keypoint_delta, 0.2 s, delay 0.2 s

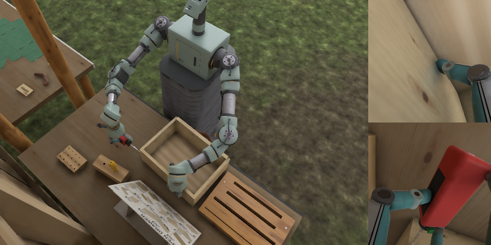R -332 1297 668, -1 100 -2, 70 3 71, 80, tips 0 -5 136, 63 42 147, -45 45 150. L -8 1333 405, 0 100 0, 66 0 75, 7, tips 0 17 146, 5 -7 142, -4 -7 142. Base. Camera 2141, 2 86 52, 100 -2 0

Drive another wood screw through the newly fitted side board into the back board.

R510501492517501512496497492t500528472i477474505m519465500 L495515505530500533473500467t500455462i465525452m536525451 B500500500
